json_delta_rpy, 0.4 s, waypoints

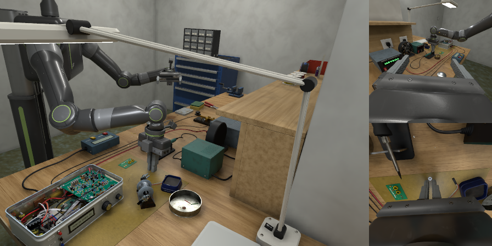R 500 -525 14, -6 -6 -100, 71 -70 0, 7. L 604 5 208, -13 -99 -7, -99 13 -4, 110. Camera 477 -1227 478, 17 91 -38, 99 -16 6

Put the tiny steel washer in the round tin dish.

{"right": {"position": {"x": 12.5, "y": 12.8, "z": -1.3}, "rotation": {"roll": -0.5, "pitch": -0.4, "yaw": 0.0}, "grip": 0.08}, "left": {"position": {"x": 0.1, "y": -0.2, "z": 0.0}}}
